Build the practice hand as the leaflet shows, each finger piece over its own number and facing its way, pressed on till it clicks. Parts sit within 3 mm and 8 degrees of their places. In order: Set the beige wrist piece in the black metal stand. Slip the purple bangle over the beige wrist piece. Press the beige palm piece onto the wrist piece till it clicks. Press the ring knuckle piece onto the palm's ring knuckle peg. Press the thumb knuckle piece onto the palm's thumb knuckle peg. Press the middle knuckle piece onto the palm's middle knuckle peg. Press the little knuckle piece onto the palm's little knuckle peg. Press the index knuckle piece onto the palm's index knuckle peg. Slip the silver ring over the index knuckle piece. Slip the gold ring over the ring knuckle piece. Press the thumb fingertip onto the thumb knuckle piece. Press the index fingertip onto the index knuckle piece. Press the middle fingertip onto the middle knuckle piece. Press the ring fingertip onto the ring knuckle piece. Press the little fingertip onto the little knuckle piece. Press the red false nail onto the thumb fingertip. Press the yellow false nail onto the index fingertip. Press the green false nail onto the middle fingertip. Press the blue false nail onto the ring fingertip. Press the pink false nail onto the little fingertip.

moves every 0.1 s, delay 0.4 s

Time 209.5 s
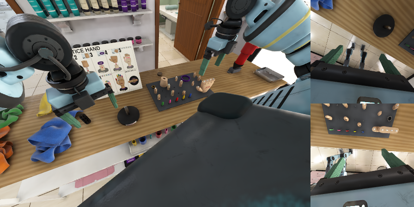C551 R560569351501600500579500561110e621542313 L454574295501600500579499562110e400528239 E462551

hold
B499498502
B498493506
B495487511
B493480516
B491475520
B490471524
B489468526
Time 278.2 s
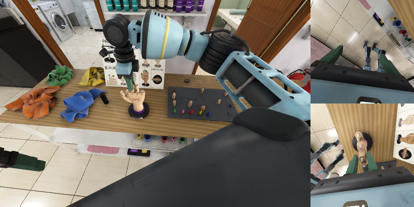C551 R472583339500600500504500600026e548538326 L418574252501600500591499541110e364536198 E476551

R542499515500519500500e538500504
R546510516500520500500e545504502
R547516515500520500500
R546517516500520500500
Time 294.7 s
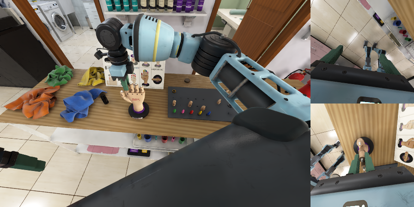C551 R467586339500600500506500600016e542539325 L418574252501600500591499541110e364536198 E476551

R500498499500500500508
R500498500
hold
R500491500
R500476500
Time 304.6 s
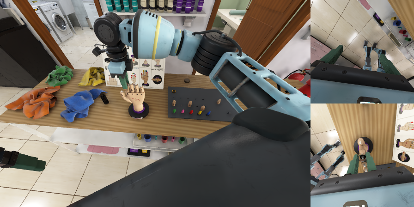C551 R467586339500600500505500600022e542540325 L418575252501600500591499541110e364536198 E476551

hold
R500500500500500500510
R500500500500500500509
hold
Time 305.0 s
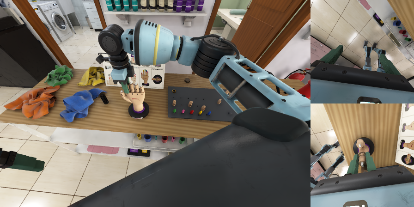C551 R467590339500600500505500600022e542541325 L418574252501600500591499541110e364535198 E476551

hold
R500491500
R500474500
R502460501
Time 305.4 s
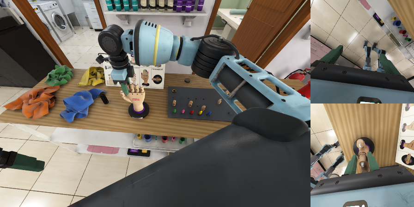C551 R467590339500600500505500600031e542541325 L418574252501600500591499541110e364536198 E476551

R505453502
R514466508
R529493517e524496505
R539516522e538507507
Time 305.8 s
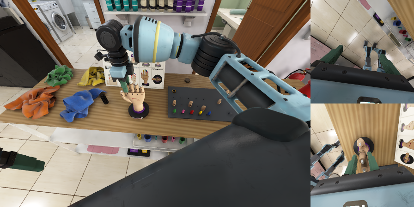C551 R467582339500600500505500600031e542536325 L418574252501600500591499541110e364535198 E476551

R541525524500501500500e539511506
R540527523e536515504
R540526522e535516502
R539527522500501500503e534514500
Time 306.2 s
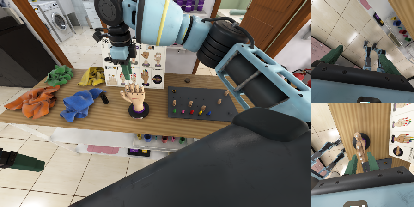C551 R476573344500600500505500600031e551534326 L418574252501600500591499541110e365536198 E476551

R540527523
R540527523
R539526522
R539526523
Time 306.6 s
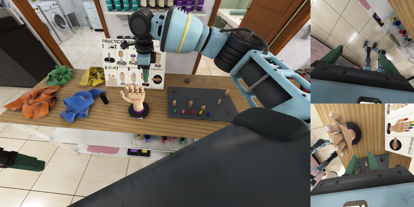C551 R494585354500600500506500600031e567540327 L418574252501600500591499541110e364536198 E476551

R539526523500501499500
R539528523e519508495
R539528522500501500500e518507495
R532528518
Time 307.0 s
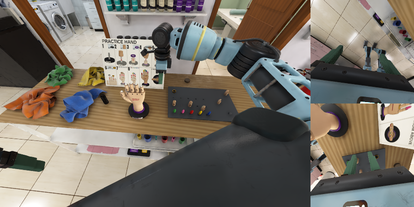C551 R511597364500600500506500600034e579546326 L418574252501600500591499541110e364536198 E476551

R520530511
R509524505
R502511502
hold
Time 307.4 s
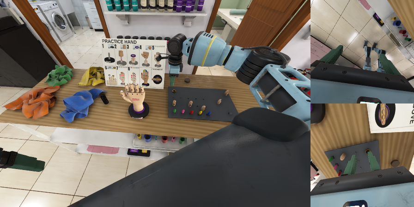C551 R529609374501600499507501600034e587550324 L418574252501600500591499541110e364536198 E476551

hold
hold
R500509500
R500518500
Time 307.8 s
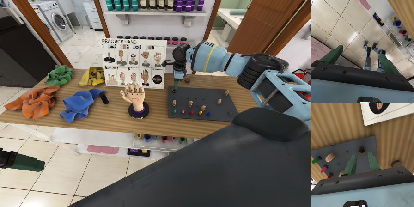C551 R532617376501600499507500600034e587553323 L418574252501600500591499541110e364536198 E476551

R500522499
R500520500
R501515500
R500509500
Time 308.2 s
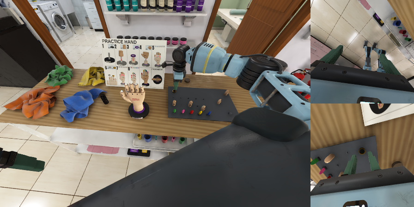C551 R532621376501600499507501600034e587555323 L418574252501600500591499541110e364536198 E476551

R500504500
hold
R500500500500500500466
hold
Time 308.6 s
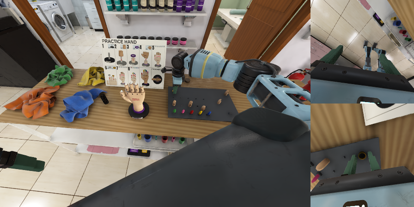C551 R533628376501600500507500600034e586558323 L418574252501600500591499541110e364536198 E476551

hold
hold
hold
hold
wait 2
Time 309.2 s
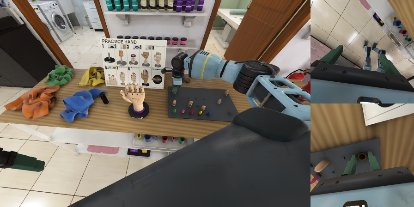C551 R532628376501600499507500600024e586558323 L418574252501600500591499541110e364536198 E476551

R500484500
R500468500e505483501
R497457498
R492455494
R481460487
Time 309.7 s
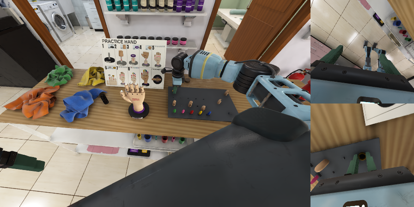C551 R532625376501600500507500600022e586557323 L418574252501600500591499541110e364536198 E476551

R472467480
R466472476
R465475475500499500500e484488505
R464476475e481487505
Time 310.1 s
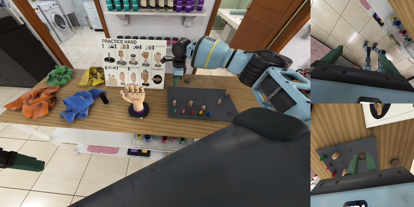C551 R528607373501600500508500600022e587549324 L418574252501600500591499541110e364536198 E476551

R464476475
R463476474499499500500
R464476475
R464476475
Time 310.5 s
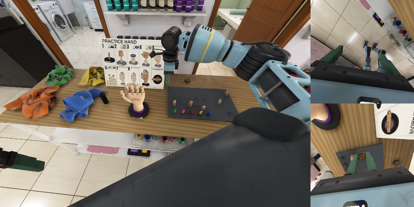C551 R513595362501600500507500600022e580544326 L418574252501600500591499541110e364535198 E476551

R464476474e472485501
R464476475500499500500
R465477476
R470485479
